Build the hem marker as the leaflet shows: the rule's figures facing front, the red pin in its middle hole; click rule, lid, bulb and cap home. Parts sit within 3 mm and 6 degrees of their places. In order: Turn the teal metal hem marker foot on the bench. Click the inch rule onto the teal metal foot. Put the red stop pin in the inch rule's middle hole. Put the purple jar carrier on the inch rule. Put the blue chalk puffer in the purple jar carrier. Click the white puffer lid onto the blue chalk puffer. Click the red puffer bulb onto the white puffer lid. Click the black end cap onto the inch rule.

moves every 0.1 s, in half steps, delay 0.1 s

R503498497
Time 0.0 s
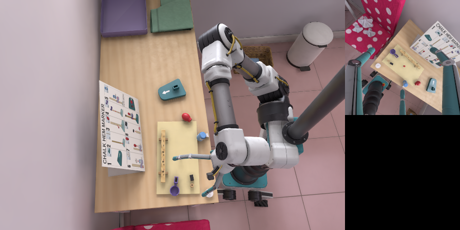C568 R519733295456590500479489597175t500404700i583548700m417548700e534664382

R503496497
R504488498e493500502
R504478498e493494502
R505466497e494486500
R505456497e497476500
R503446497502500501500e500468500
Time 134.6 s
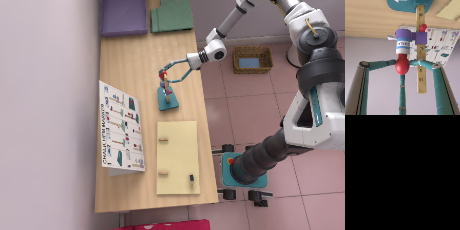C568 R483769418409533475507453412039t500474697i521516699m478513699e596677468

Rt500499500m499500499
R501498498t500498500i501501500m499501500
Rt500498499i502501499m498501499
Rt500498500
Ri503501500m497502500
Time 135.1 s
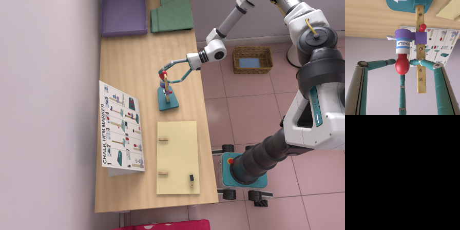C568 R483770418409533475507452412045t500470697i523517699m476514699e596677468

Rt500499502i503500501m497502501
Rt500499502i504499501m497501501
Rt500498501
hold
Rt500499500m499501500
hold
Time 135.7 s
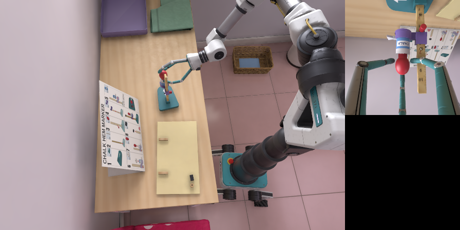C568 R483770418409533475507452412053t500467699i528517699m471517700e596677468

hold
R527488503
R555478511
R586468517
R600464513500502500500
R587474486495510493500
R561488452491520486500
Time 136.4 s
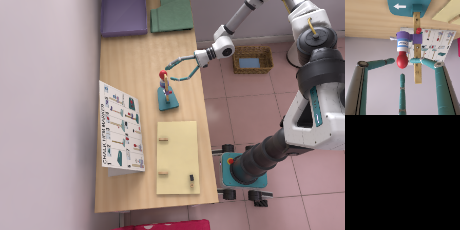C568 R494766421409533476506452412053t500467699i528517699m471517699e607672470

R532504421485530481500
R515516404483536477500
R509524396483540477500
R507526395484540478500
R507528395484542478500e392582469
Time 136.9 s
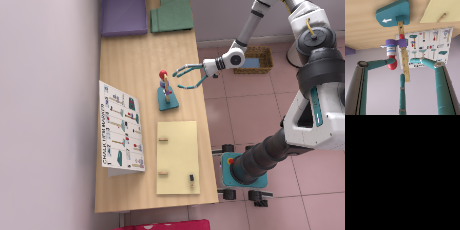C568 R502767408410543489483444419053t500467699i528517699m471517699e604676469

R507526395486542480500
R507526392487544481500
R507526392486544482500
R507524392486546485500e385612404
R507524395488546487500e395610392
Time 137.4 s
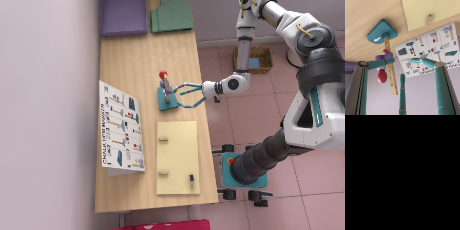C568 R503773387417555510453440435053t500467699i528517699m471517699e580696459

R507522395489548488500e406608380
R508522397491548489500e424606372
R512520399489548491500e439600366
R513520400491546492500e463598366
R511516411491538495500e518612380
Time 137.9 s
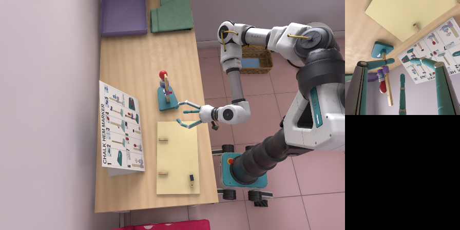C568 R505779367429564530430441461053t500467699i528517699m471517699e560719433

R509512426493530496500e586634387
R512512444494526498500e635640389
R514512451497524497500e637622384
R520520432490522496500e619596370
R524526404483518495500e604576357
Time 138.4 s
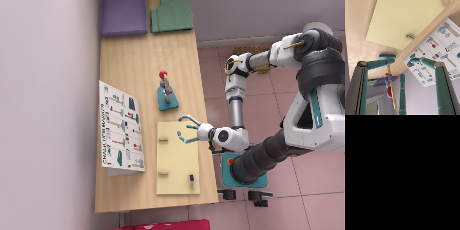C568 R507783353441569542420442482054t500467699i528517699m471517699e574746408

R533530380475518492500e601560346
R540532373473518492500e604544339
R544532371471520491500e609526337
R547532374472520489500e597510348
R547532377471522488500e559498379
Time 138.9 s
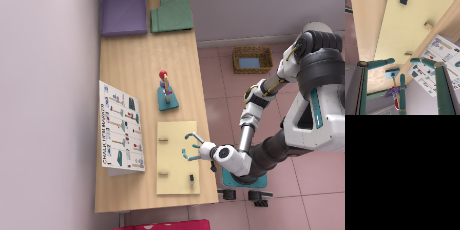C568 R514790330452579538415447503054t500467699i528517699m471517699e596758375

R545534382469522486500e510492419
R536534393471520482500e472490454
R525534408473514479500e454490473
R512530428478498473500e454490483
R502528446484480470500
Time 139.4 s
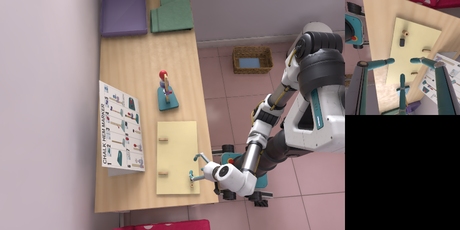C568 R523798306466590527412459526054t500467699i528517699m471517699e599757357

R489526464488468468500
R480524477490464469500
R472524489488462471500
R467522498487462472500
R463522502486462474500
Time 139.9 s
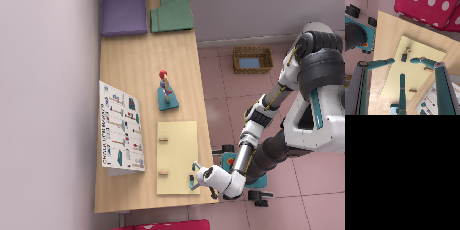C568 R522805297483598514402481511054t500467699i528517699m471517699e590755355

R463520505486462474500
R469518502487468478500
R475514502488474484500
R486508501492484491500
hold
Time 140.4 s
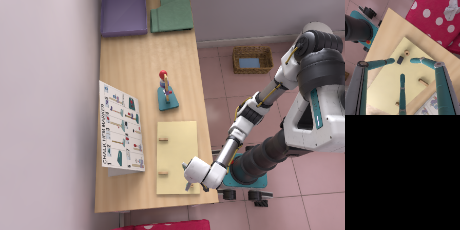C568 R516810297498600502401498487054t500467699i528517699m471517699e581753358

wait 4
R501500498
hold
hold
Ri498499501m502499501
hold
hold
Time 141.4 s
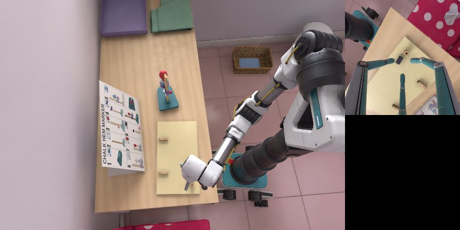C568 R515810297500600500401500484052t500467699i527516700m472517700e580753359

Ri498499501m502499501
hold
Ri498499501m502499501
Ri498499500m503498500
Ri498498500m503498500
Ri497498500m503498500
Rm503498500
Ri497499500m503498500
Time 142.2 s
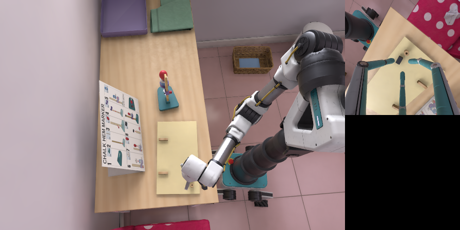C568 R515810297500600500401500484044t500467699i522513701m478513701e580753359

Ri497498500m503498500
Ri497498500m503498500
Ri497498500m503498500
R502508501i497498500m504498500
R500524503i497498500
R500540503i497498499m504498499
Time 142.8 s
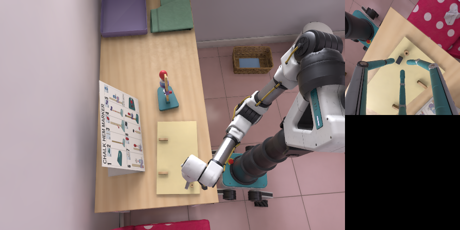C568 R515811297500600500401500484036t500467699i517510701m483510701e580753359

R499546502i497498500m504498499
R500544500i497498500m504498499
R501540498i497498500m503498500
R501532498i496498499m503498499
Ri496498499m503498499
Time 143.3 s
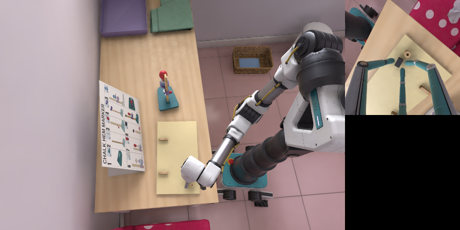C568 R515819298500600500401500484028t500467699i513507701m489507700e581753360

Ri496498499m503498499
hold
hold
Rt500504500i496498500m504498500
Ri496498500
Rt500504500i496498500m504498500
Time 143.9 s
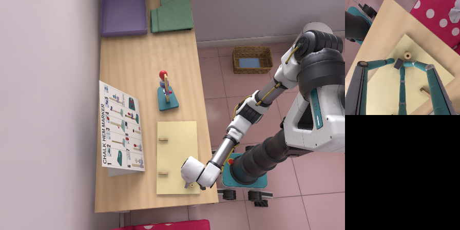C568 R515822298500600500401500483020t500468699i508504699m493504699e581753360

Rt500504500i496498500m503498500
Ri496498500
Rt500504501
Rt500504500
Rt500501500i497499499
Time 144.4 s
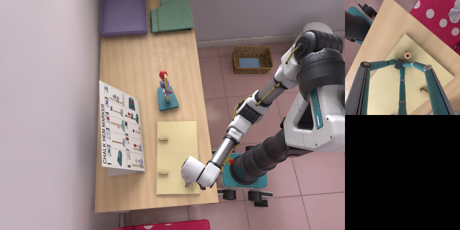C568 R515821298500600500401500484012t500474699i506503700m495502700e581753360

Rt500515495i478487489m522488489
Rt500532487i460477474m540477474
Rt500543480i448471460m552471460
Ri449471461m551471461
Rt500539483
